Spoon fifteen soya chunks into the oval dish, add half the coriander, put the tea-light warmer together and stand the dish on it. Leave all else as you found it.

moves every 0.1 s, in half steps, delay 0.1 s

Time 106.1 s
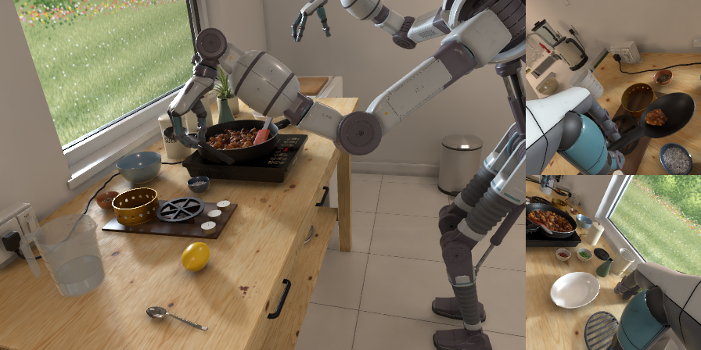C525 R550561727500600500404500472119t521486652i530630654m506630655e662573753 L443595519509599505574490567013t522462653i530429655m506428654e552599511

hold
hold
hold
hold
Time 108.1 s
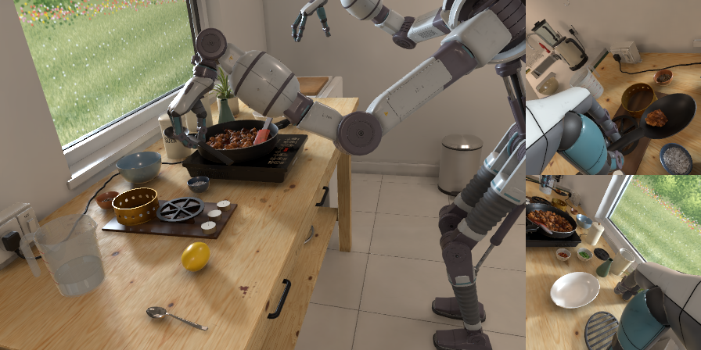C525 R550561727500600500404500472119t521486652i530630654m506630655e662573753 L443595519509599505574490567013t521462653i530429655m506428654e552599511

hold
hold
hold
hold
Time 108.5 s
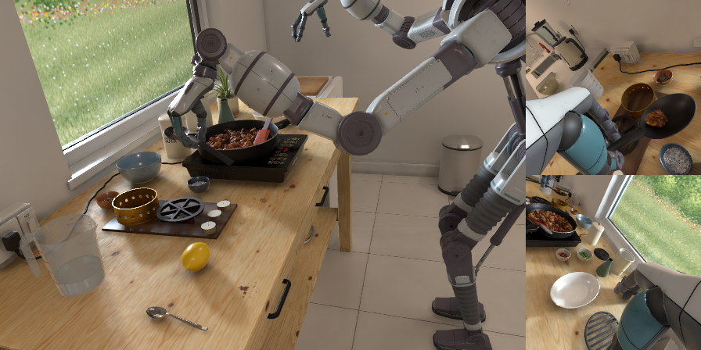C525 R550561727500600500404500472119t521486652i530630654m506630655e662573753 L443595519509599505574490567013t521462653i530429655m506428654e552599511

hold
hold
hold
hold
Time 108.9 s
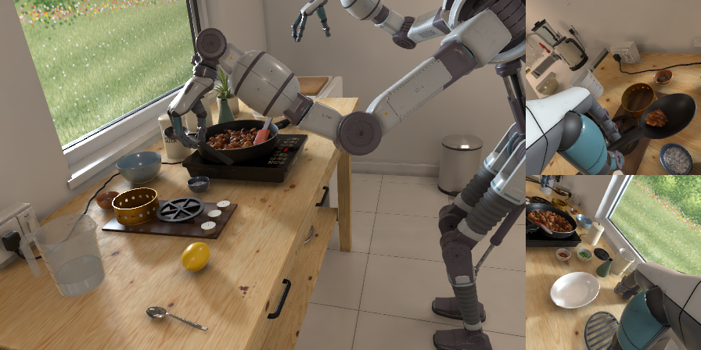C525 R550561727500600500404500472119t521486652i530630654m506630655e662573753 L443595519509599505574490567013t521462653i530429655m506428654e552599511

hold
hold
hold
Lt504483495
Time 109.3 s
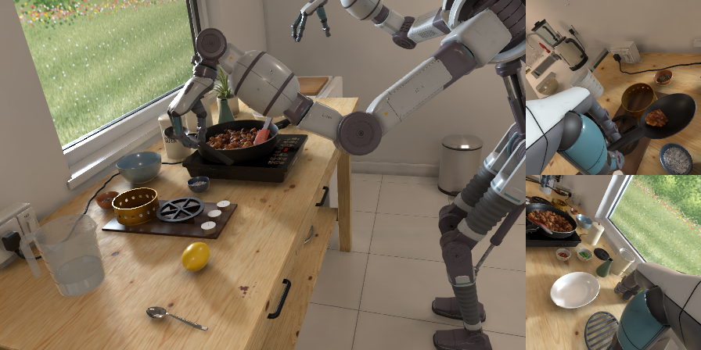C525 R550561727500600500404500472119t521486652i530630654m506630655e662573753 L443595519509599505574490567013t521462653i530429655m506428654e552599511

hold
hold
hold
hold
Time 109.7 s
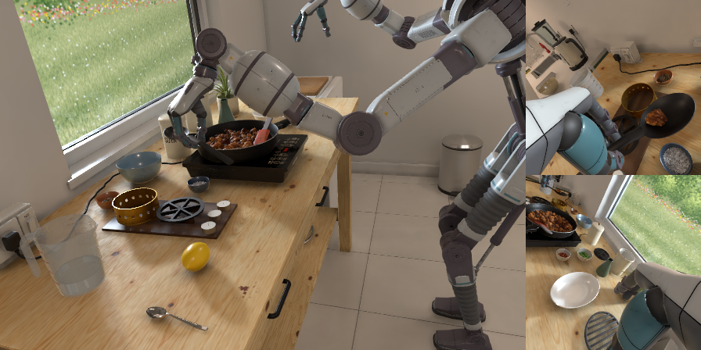C525 R550561727500600500404500472119t521486652i530630654m506630655e662573753 L443595519509599505574490567013t521462653i530429655m506428654e552599511

hold
hold
hold
hold
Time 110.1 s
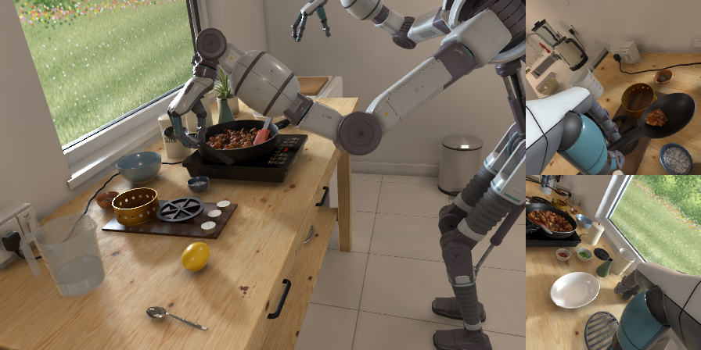C525 R550561727500600500404500472119t521486652i530630654m506630655e662573753 L443595519509599505574490567013t521462653i530429655m506428654e552599511

hold
hold
hold
hold
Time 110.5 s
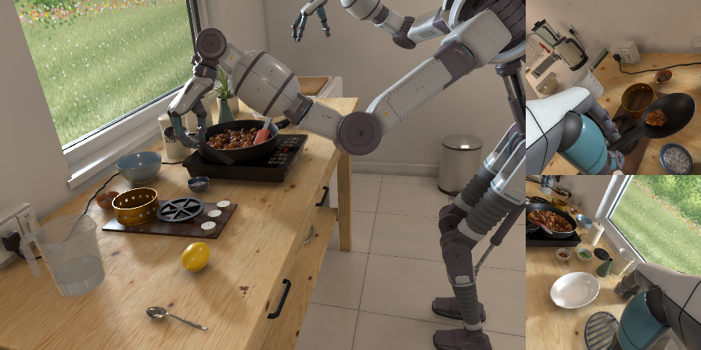C525 R550561727500600500404500472119t521486652i530630654m506630655e662573753 L443595519509599505574490567013t521462653i530429655m506428654e552599511

hold
hold
hold
hold
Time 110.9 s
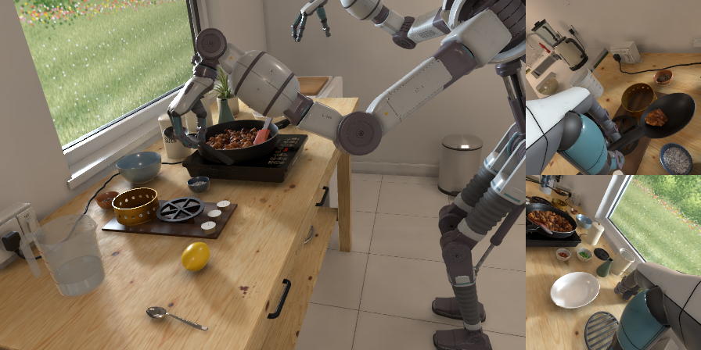C525 R550561727500600500404500472119t521486652i530630654m506630655e662573753 L443595519509599505574490567013t521462653i530429655m506428654e552599511

hold
hold
hold
hold
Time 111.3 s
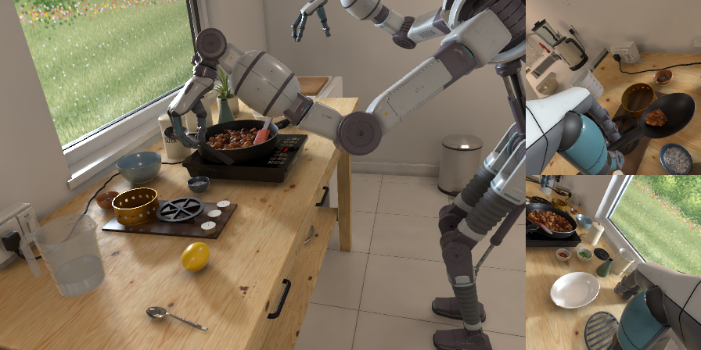C525 R550561727500600500404500472119t521486652i530630654m506630655e662573753 L443595519509599505574490567013t521462653i530429655m506428654e552599511

hold
hold
hold
hold
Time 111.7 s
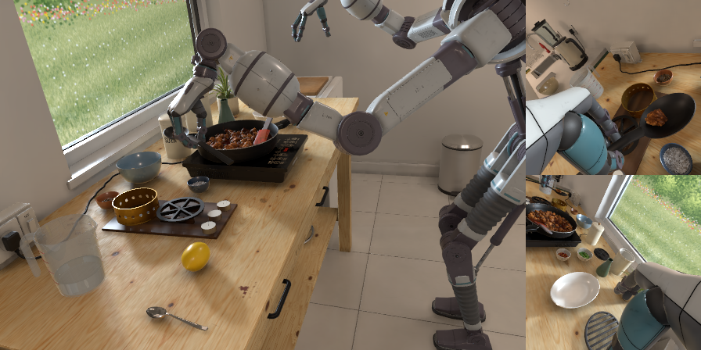C525 R550561727500600500404500472119t521486652i530630654m506630655e662573753 L443595519509599505574490567013t521462653i530429655m506428654e552599511

hold
hold
hold
hold
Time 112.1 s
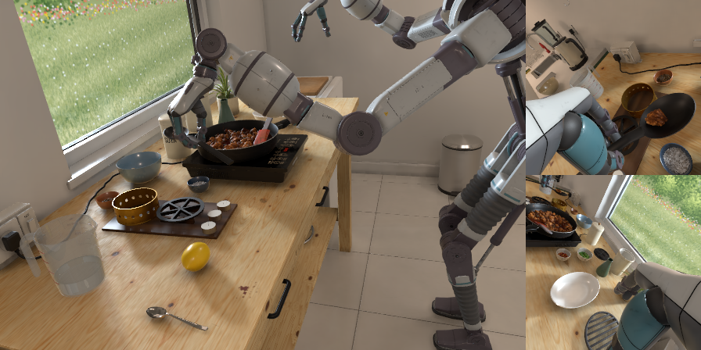C525 R550561727500600500404500472119t521486652i530630654m506630655e662573753 L443595519509599505574490567013t521462653i530429655m506428654e552599511

hold
L500496503499508501500
L497494506499518501500
L497492508497528503500
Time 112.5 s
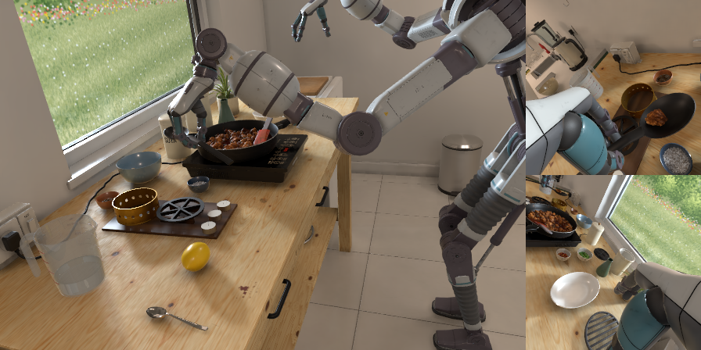C525 R550561727500600500404500472119t521486652i530630654m506630655e662573753 L443594520508600504576491564013t521462653i530429655m506428654e552599510

L496490510497534503500
L496488513497538503500
L494488511497540506500
L496488510497540506500
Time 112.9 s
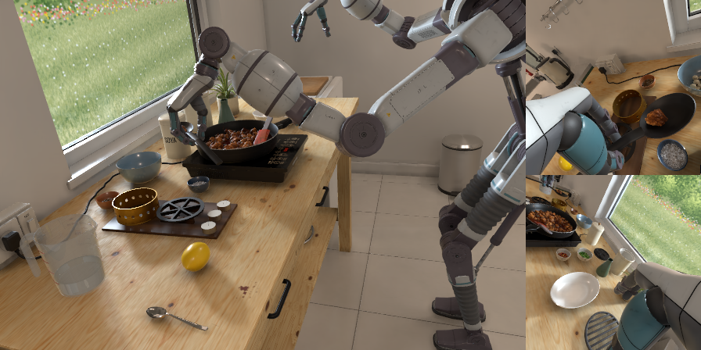C525 R550561727500600500404500472119t521486652i530630654m506630655e662573753 L442592522507600499590494543013t521462653i530429655m506428654e554599507

L496488510497538503500
L496488513497538503500
L496492515499540504500
L495492518500540503500
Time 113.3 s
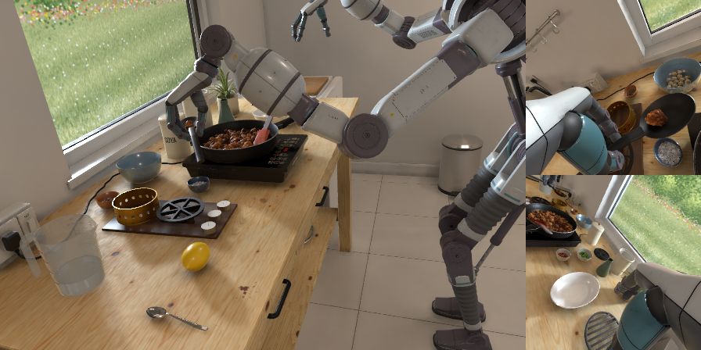C525 R550561727500600500404500472119t521486652i530630654m506630655e662573753 L441590524504600494599497517013t521462653i530429655m506428654e555599503

L494492520500538503500
L494492525501538501500
L495496530500540500500
L495496532500540500500
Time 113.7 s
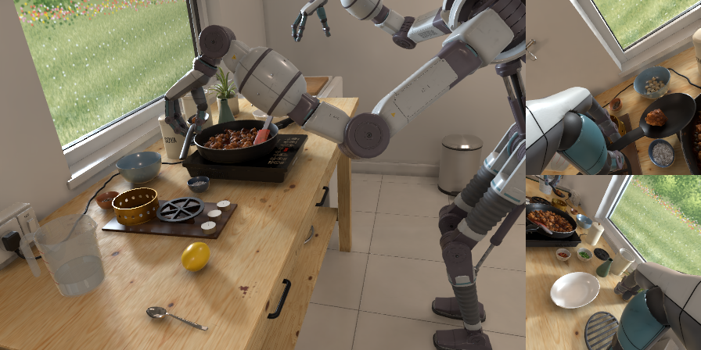C525 R550561727500600500404500472119t521486652i530630654m506630655e662573753 L439588529500600493599499488013t521462653i530429655m506428654e554597502

L494496534503540500500
L494494534503540500500
L492494532503538500500
L494496534501538499500
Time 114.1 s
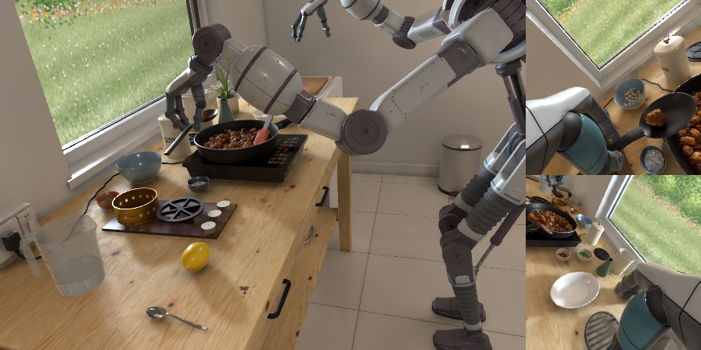C525 R550561727500600500404500472119t521486652i530630654m506630655e662573753 L438588536498600493592499460013t521462653i530429655m506428654e552595504

L495496535501540499500
L499496537501540501500
L504498541501538501500
L506500547500538500500
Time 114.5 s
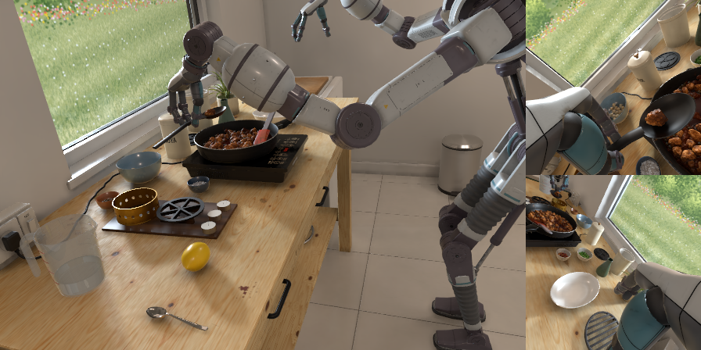C525 R549561727500600500404500472119t521486652i530630654m506630655e662573753 L437587543496600494577499436013t521462653i530429655m506428654e549591507

L508500551501540499500
L508500551501540499500
L509500550501538499500
L511502551501538499500
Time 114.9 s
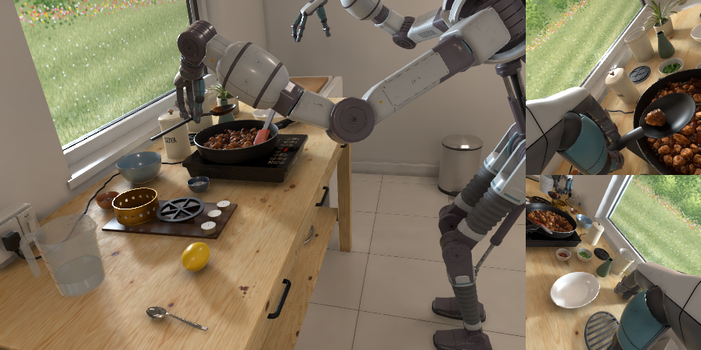C525 R550561727500600500404500472119t521486652i530630654m506630655e662573753 L439587554495600495555499417013t521462653i530429655m506428654e546588512

L511500551500540500500
L511500551500540500500
L512500550501538499500
L518504553501538499500
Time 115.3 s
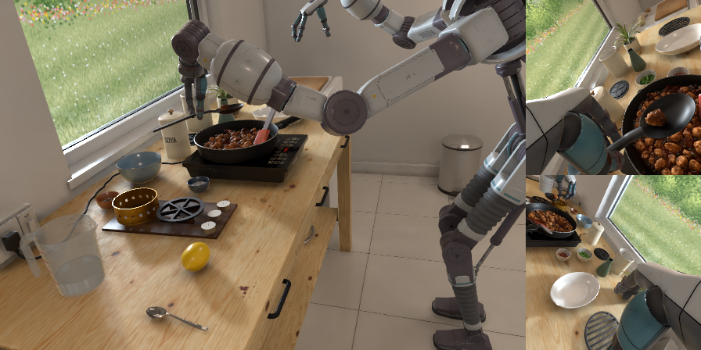C525 R550561727500600500404500472119t521486652i530630654m506630655e662573753 L441587565494600497529499404013t521462653i530429655m506428654e543584518

L520504553500540500500
L526504553500540500500
L530504554500540497500
L533504554500538497500t505483495i499512496
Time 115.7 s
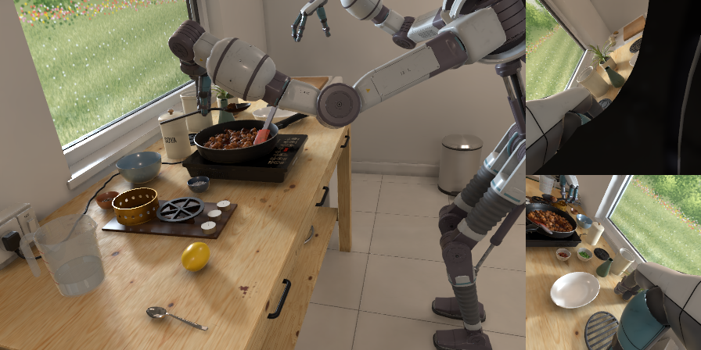C525 R550561727500600500404500472119t521486652i530630654m506630655e662573753 L446588576493600499501499400013t521462653i530429655m506428654e541582525

L533502554500538500500e493486524
L533506554500538500500e491480508
L533504551500540500500e489470500
L532506550500538497500e487470504
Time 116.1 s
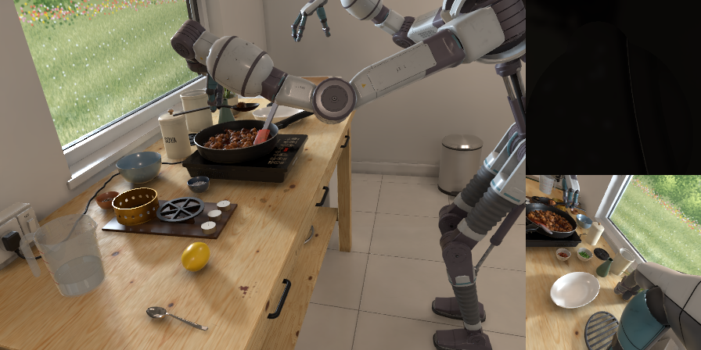C525 R550561727500600500404500472119t521486652i530630654m506630655e662573753 L453589588492600500473498404013t523461653i529428655m506428654e539578528

L528502546501534499500e490472510
L522502537501526499500e490478513
L517500529501520499500e494482511
L510504513e496492507
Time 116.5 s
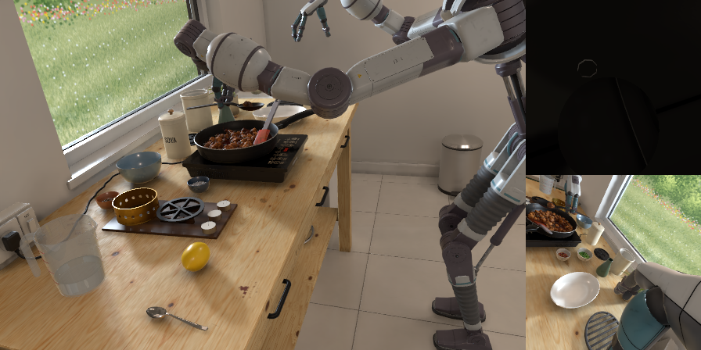C525 R549561727500600500404500472119t521486652i530630654m506630655e662573753 L458590597493600502452498412013t523461653i529428655m506428654e537574530

Le499496501
hold
L500500500t502483495m500503499
hold
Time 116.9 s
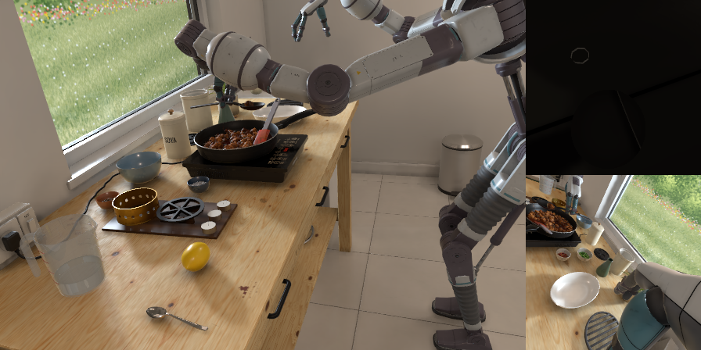C525 R550561727500600500404500472119t521486652i530630654m506630655e662573752 L459590597494600503449499414013t523461653i529428655m506428654e537573530

hold
hold
L501500501
hold
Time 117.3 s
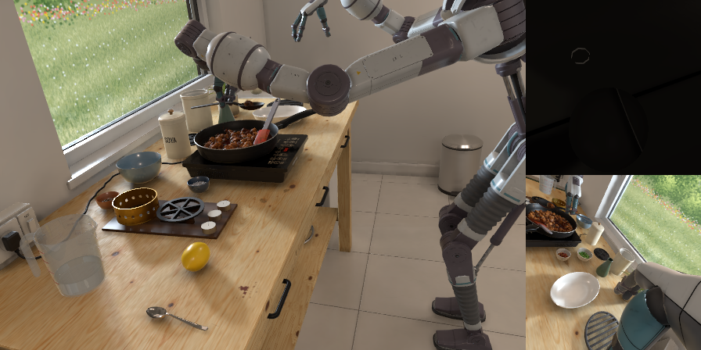C525 R550561727500600500404500472119t521486652i530630654m506630655e662573753 L459590598494600503449499414013t522461653i529428655m506428654e537573530

hold
hold
hold
hold
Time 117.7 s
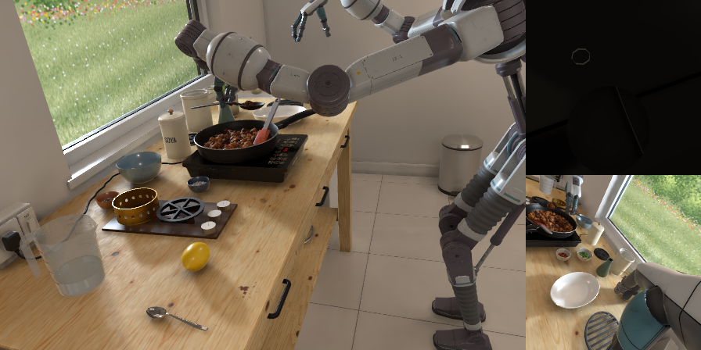C525 R550561727500600500404500472119t521486652i530630654m506630655e662573753 L459590598494600503449499414013t522461653i529428655m506428654e537573530

L500498500
hold
hold
hold
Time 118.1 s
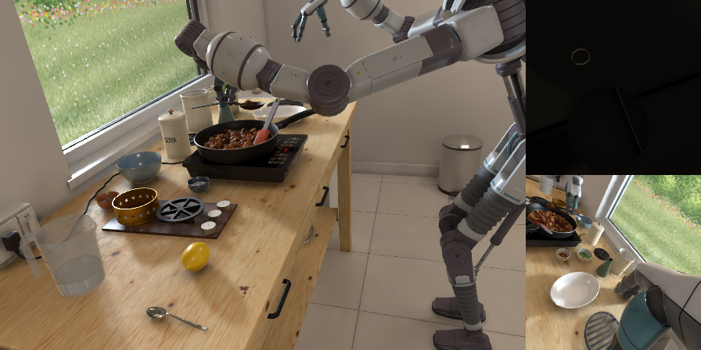C525 R550561727500600500404500472119t521486652i530630654m506630655e662573753 L459590598494600503449499414013t522461653i529428655m506428654e537573530

hold
hold
hold
hold
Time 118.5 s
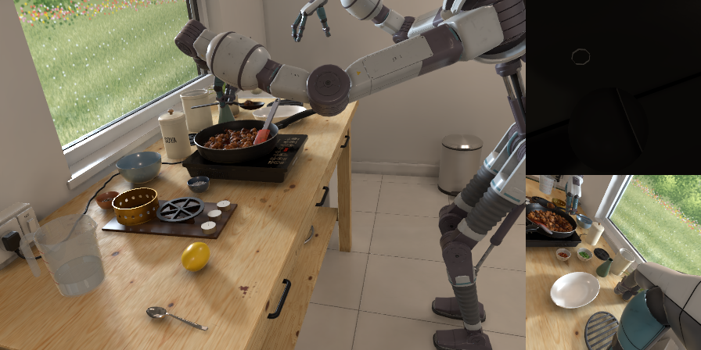C525 R550561727500600500404500472119t521486652i530630654m506630655e662573753 L459590598494600503449499414013t522461653i529428655m506428654e537573530

hold
hold
hold
hold
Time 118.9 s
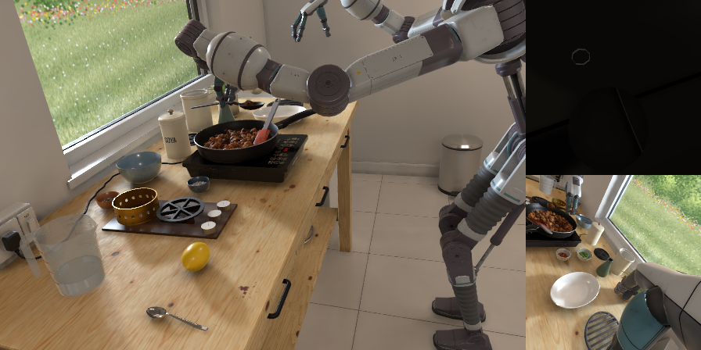C525 R550561727500600500404500472119t521486652i530630654m506630655e662573753 L459590598494600503449499414013t522461653i529428655m506428654e537573530

hold
hold
hold
hold
